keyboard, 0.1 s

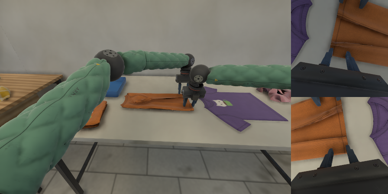R 254 404 562, 1 98 21, 100 0 -3, 40. L 258 403 702, 0 98 -18, -100 0 3, 40. Base. Camera 442, 0 53 85, 100 0 0

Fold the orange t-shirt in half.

R> d2 f5 L> d2 f6 e1
